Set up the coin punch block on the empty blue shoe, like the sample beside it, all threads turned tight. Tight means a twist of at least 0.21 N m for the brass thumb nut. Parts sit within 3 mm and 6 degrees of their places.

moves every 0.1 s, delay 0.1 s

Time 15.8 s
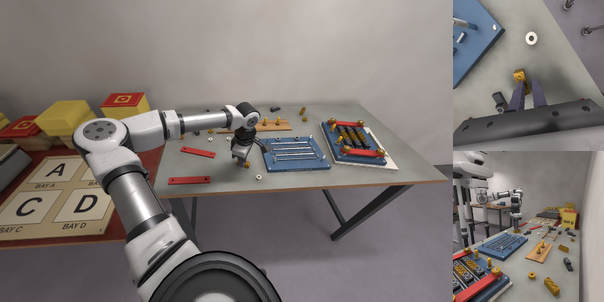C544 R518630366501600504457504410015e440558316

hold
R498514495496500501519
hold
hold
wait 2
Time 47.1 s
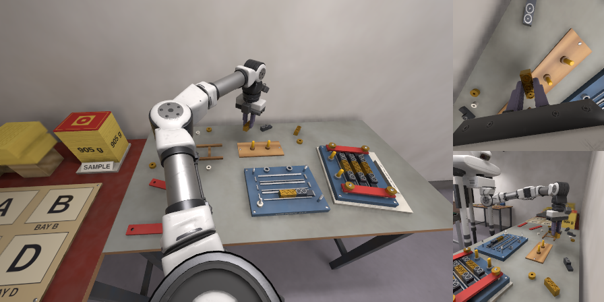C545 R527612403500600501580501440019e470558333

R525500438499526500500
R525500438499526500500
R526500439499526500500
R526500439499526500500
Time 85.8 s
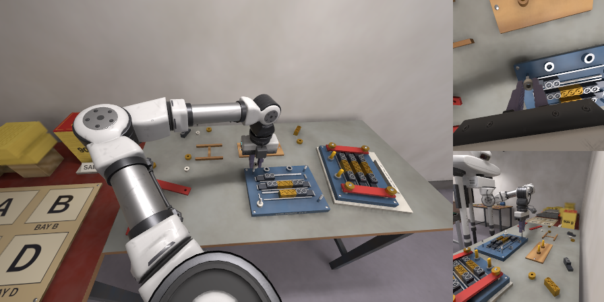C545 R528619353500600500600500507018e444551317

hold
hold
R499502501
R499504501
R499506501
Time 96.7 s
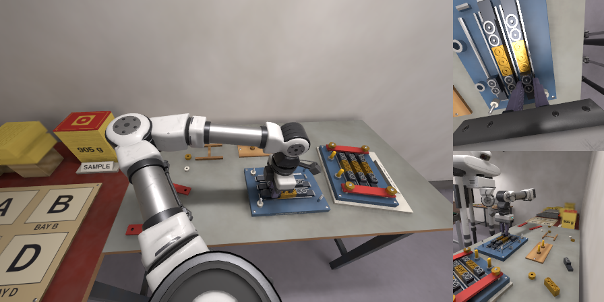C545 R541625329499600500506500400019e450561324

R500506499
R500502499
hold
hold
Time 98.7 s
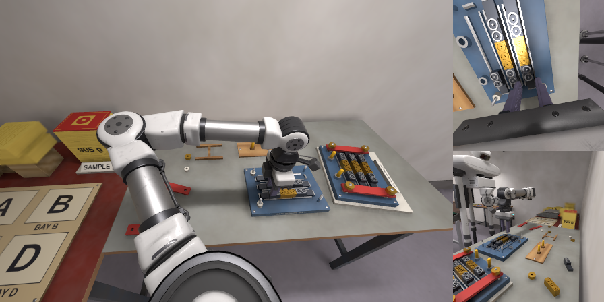C545 R537619330499600500506500400027e448558322

R440492502e449508455
R434499499
R434500495
R434500491
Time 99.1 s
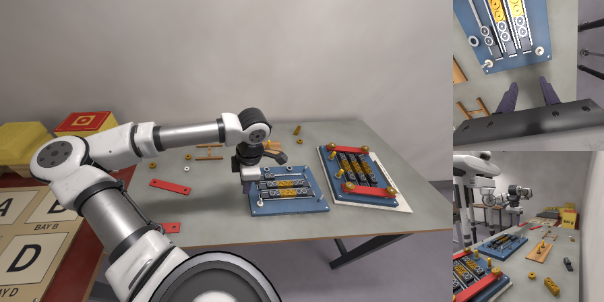C545 R510615329500600500506500400044e424561298

R435501489
R435501486
R436500482
R438500478500501501500
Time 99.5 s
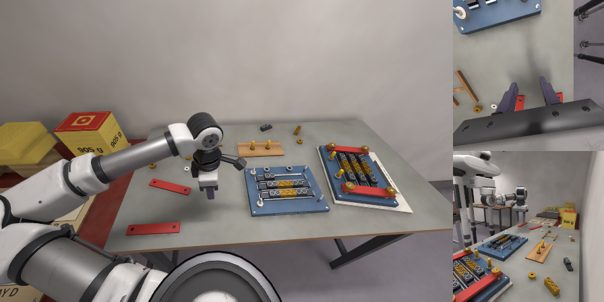C545 R486615325500600500506500400044e413565276

R439500475e490505421
R441500472e498497420
R442501469e505500423
R448510469
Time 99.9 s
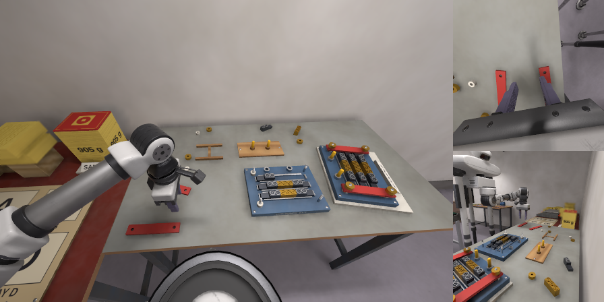C545 R459615313500600500505500400044e410569237

R455521471500500500500
R470527480
R484526489
R495517497
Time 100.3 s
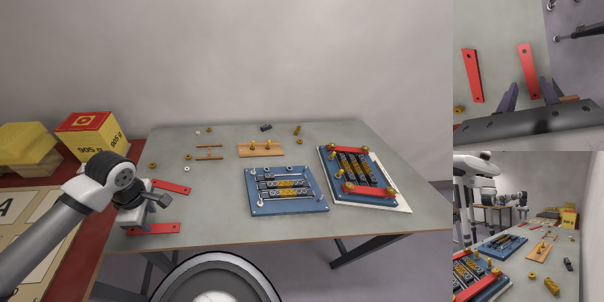C545 R445625304500600500505500400044e414577219

hold
hold
hold
R500509500
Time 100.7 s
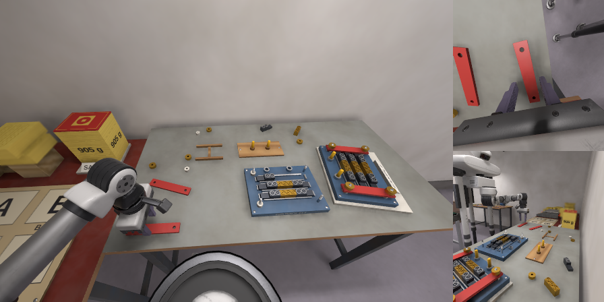C545 R445626304500600500505500400044e414578218

R500519500
R500524500
R500522500
R500514500
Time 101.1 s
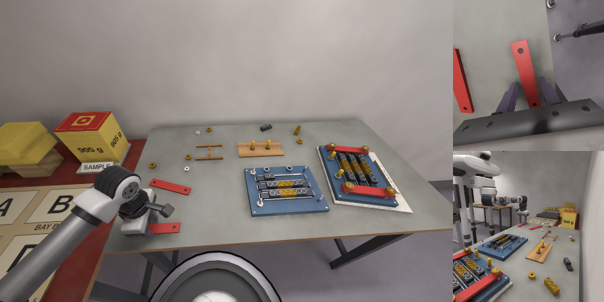C545 R445634303500600500505500400044e414581218

hold
hold
R500499500500500500479
hold
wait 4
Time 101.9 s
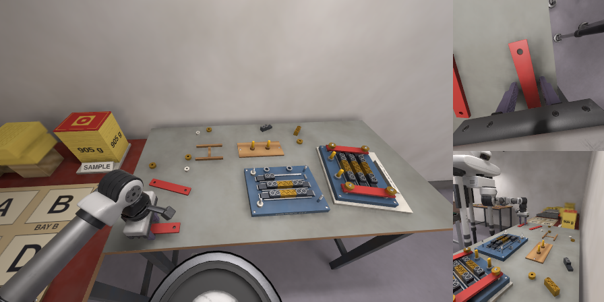C545 R445636304500600500504500400044e414582218

hold
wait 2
R500500500500500500492
hold
hold
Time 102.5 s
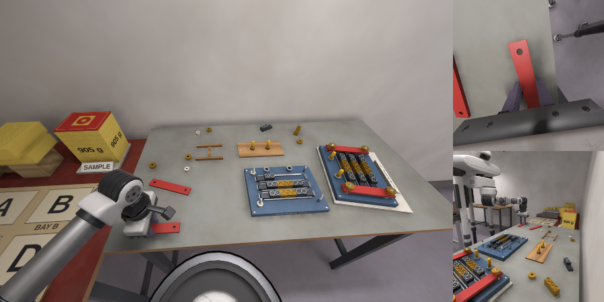C545 R445636304500600500504500400029e414582218

R500488500
R501474501500499500500
R508457506500492500500
R518450513500484500500
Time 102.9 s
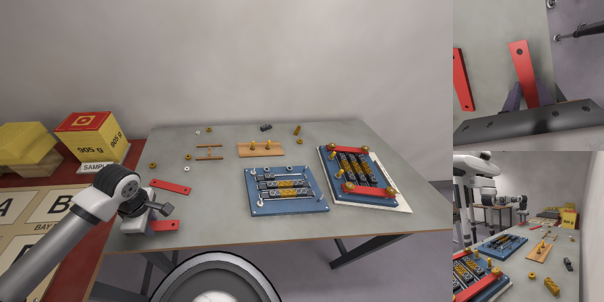C545 R446627304500600500509500400029e414577220

R534459524500477500500
R547475532500472500500
R555489535500469499500
R558496534500466499500
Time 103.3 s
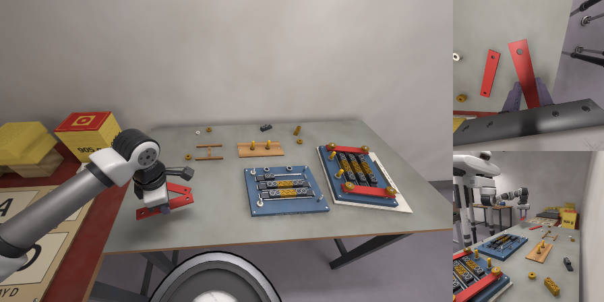C545 R463614316500600500544500410029e410564243

R561499531501464499500
R563500529501463500500
R564500527501463500500e523475575
R565500524500463499500e530478573
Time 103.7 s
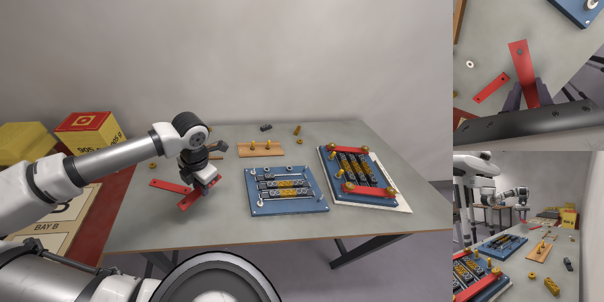C545 R485614327499600500579500438029e413555266

R566500521500465499500
R566500518500467499500e539490566
R566500515501470500500e542501564
R562502512501473499500
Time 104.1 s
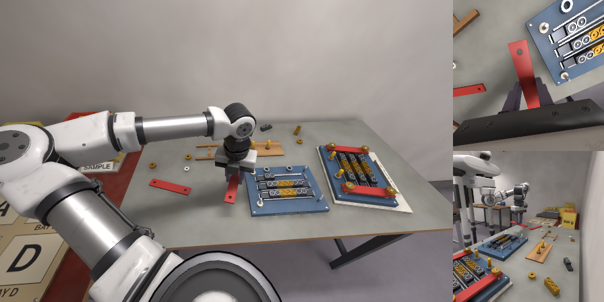C545 R512614335500600499598500482029e427546295

R546509508500481499500
R527515504500488499500
R511512502
R503505501
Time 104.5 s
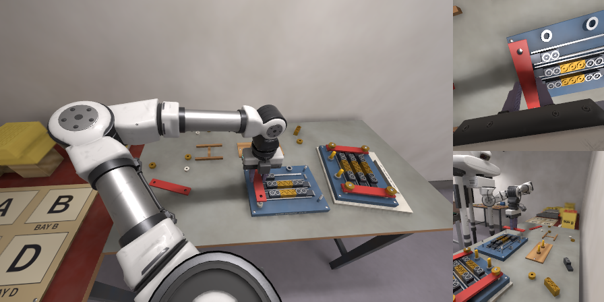C545 R528618337500600500600500506029e441547312

hold
hold
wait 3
R500501500
R500503501
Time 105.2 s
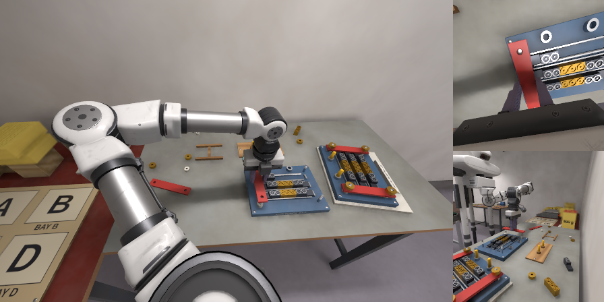C545 R529619338501600500600499506029e441547313

R500505501
R500506500
R500511499
R500515500
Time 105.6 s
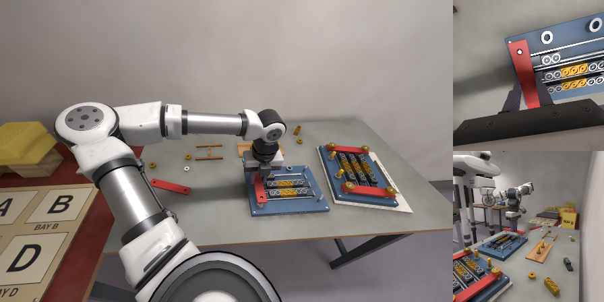C545 R528621338501600500600499506029e441548313

R500514500
R500510500
R500505500
hold
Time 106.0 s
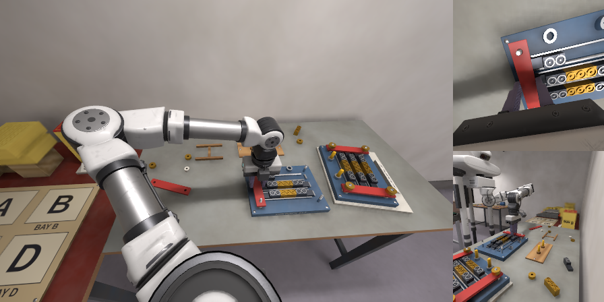C545 R528627338500600500600500506029e442551314

hold
hold
R500500500500500500510
R500500500500500500507
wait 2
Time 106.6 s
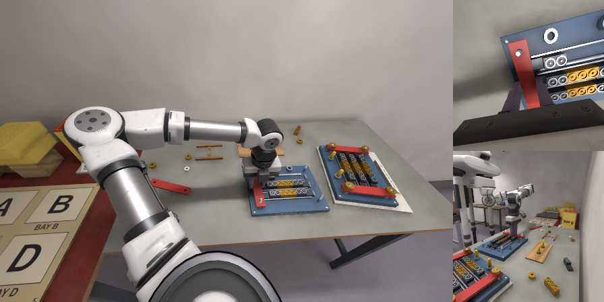C545 R528627338501600500600500506039e442551314

hold
hold
hold
hold
R500487500
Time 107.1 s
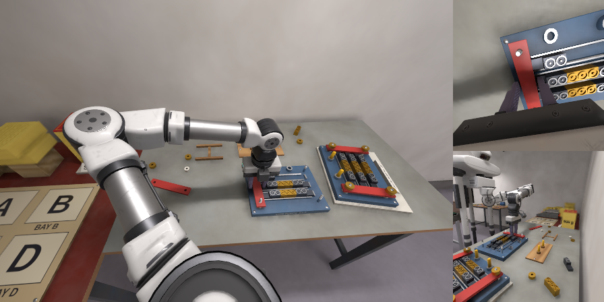C545 R528627338500600500600500506036e442551314

R497475500500500500506
R481469505500498500500
R463473510500496501500
R447483515500495500500
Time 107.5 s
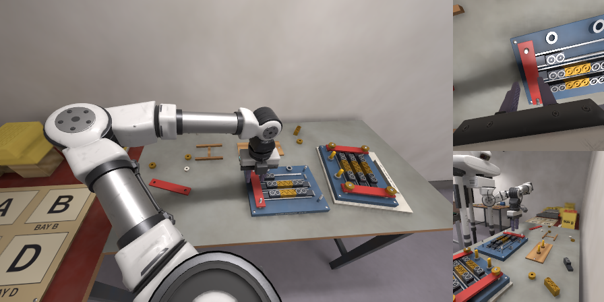C545 R521617340500600500600500508042e436546307

R439493517500494500500
R435499518500494500500e467510459
R434500518500493501500e472511462
R434500518500493501500e478508465
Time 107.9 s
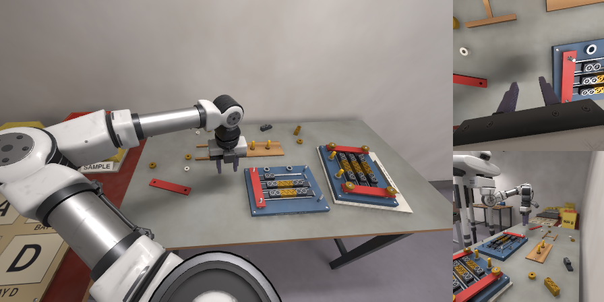C545 R499615346501600500599499515042e426548295

R434500519500492501500e482506468
R435500519500492500500
R435500519500492500500
R434500518500492500500
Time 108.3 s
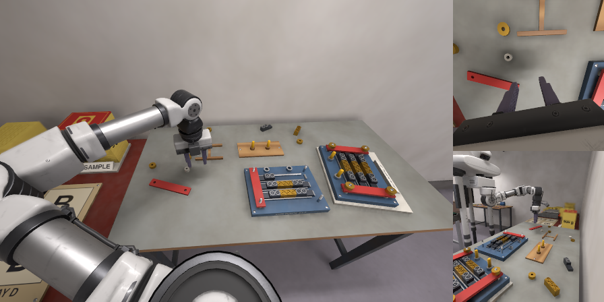C545 R472615353501600500596499526042e418552281

R434500518500492501500
R435500519500493501500
R436501519501494501500
R439510518501494500500
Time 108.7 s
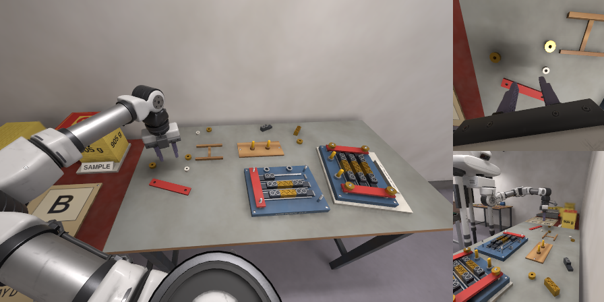C545 R442615362500600500593500537042e415555274

R445519515500494500500
R463527511500496501500
R481527507501497501500
R495518503
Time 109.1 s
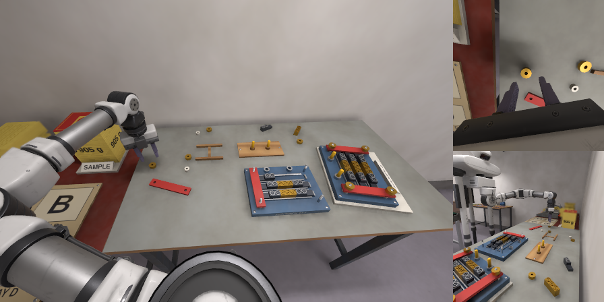C545 R426623366500600500590500543042e414559275

R499507501
hold
hold
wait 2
R500508500
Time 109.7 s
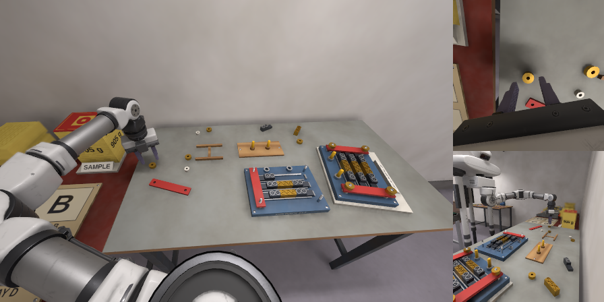C545 R425626366500600500590500544042e414561275

R500517501500499500500
R500523501
R500522501
R500514500
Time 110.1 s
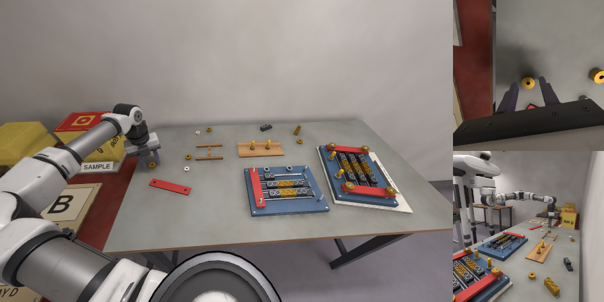C545 R425633366500600500590500544042e413564276

hold
hold
R500500500500500500476
hold
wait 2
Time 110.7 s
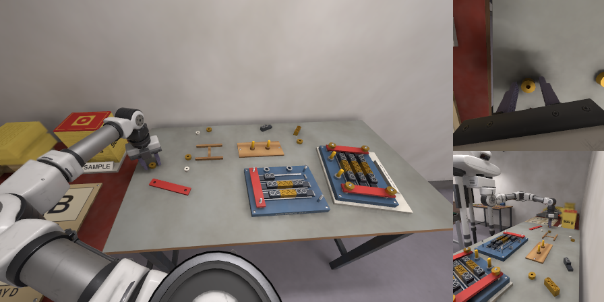C545 R425635367500600500590500544042e413566276

hold
hold
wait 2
R500488500500500500490
R501475499
